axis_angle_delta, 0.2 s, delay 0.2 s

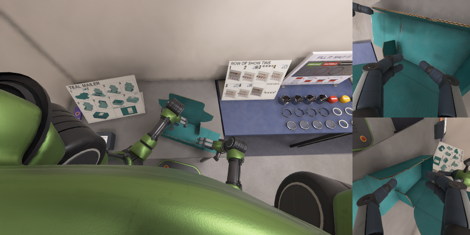R 313 -93 116, 8 83 -56, 6 56 83, 59, tips 0 -39 146, 12 37 147, -12 37 147. L 403 62 120, 2 -44 -90, -5 90 -44, 33, tips 0 26 145, 12 -25 147, -12 -24 146. Base. Camera 88 14 1002, 37 9 -92, 24 -97 0

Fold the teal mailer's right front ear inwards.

right position: 0.0 0.0 0.0; rotation: 1.00 0.06 0.00 0.1; gripper: 5.9; thumb: 0.0 -0.1 0.0; index: 0.0 0.0 0.0; middle: 0.0 0.0 0.0
left position: -1.5 -0.7 -6.7; rotation: 0.02 -0.04 -1.00 7.3; thumb: 0.0 -0.1 0.0; index: 0.0 0.0 0.0; middle: 0.0 0.1 0.0
base: 0.0 0.0 0.0
